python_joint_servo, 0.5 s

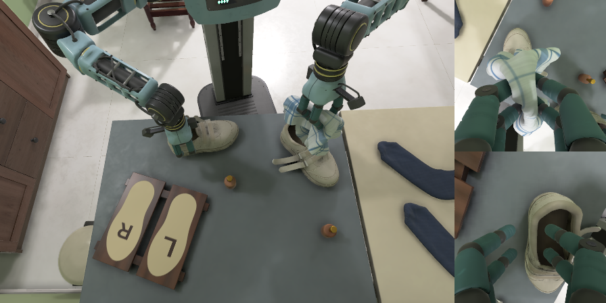R joints 102 59 -111 108 93 -78 -133, 457 -258 85, 0 0 -100, -100 0 0, 37, tips 19 -26 131, 19 27 131, -19 27 131, -19 -27 131. L joints 102 24 -85 81 -91 95 -14, 554 79 244, 21 0 -98, 31 -95 7, 0, tips 19 5 132, 19 -9 132, -19 -7 133, -19 7 132. Torso joints 615. Base. Camera 818 -168 795, -39 4 -92, 23 97 -6
right.servo_j([1.779, 1.031, -1.931, 1.882, 1.617, -1.368, -2.318])
right.gripper.move(0.037)
right.move_thumb(0.019, -0.026, 0.131)
right.move_index(0.019, 0.027, 0.131)
right.move_middle(-0.019, 0.027, 0.131)
right.move_ring(-0.019, -0.027, 0.131)
left.servo_j([1.772, 0.412, -1.482, 1.415, -1.593, 1.650, -0.247])
left.gripper.move(0.000)
left.move_thumb(0.019, 0.005, 0.132)
left.move_index(0.019, -0.009, 0.132)
left.move_middle(-0.019, -0.007, 0.133)
left.move_ring(-0.019, 0.007, 0.132)
torso.move(0.615)
base.move(0.000, 0.000, 0.000)

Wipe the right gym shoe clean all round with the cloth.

right.servo_j([1.717, 1.022, -1.950, 1.868, 1.566, -1.305, -2.312])
right.gripper.move(0.019)
right.move_thumb(0.019, -0.017, 0.131)
right.move_index(0.019, 0.017, 0.131)
right.move_middle(-0.019, 0.017, 0.131)
right.move_ring(-0.019, -0.017, 0.131)
left.move_thumb(0.019, -0.025, 0.112)
left.move_index(0.019, 0.032, 0.100)
left.move_middle(-0.019, 0.033, 0.100)
left.move_ring(-0.019, -0.033, 0.100)
